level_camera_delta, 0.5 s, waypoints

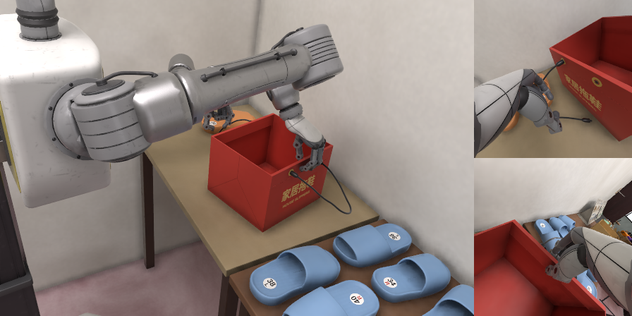R 256 657 1004, 0 100 0, 82 0 -57, 5, tips 17 39 134, 25 62 135, 6 59 135, -11 55 130. L 3 693 1229, 13 97 -22, -86 0 -51, 16, tips 16 -28 122, 18 -74 124, 7 -47 80, -11 -43 71. Base. Camera 1619, 5 55 84, 100 -9 0

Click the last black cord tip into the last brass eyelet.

R500500500500500500495t496513495i498490496m500498499r500498499 L512562466500527500499t500500500i500500500m500500499r500500500 B500500500
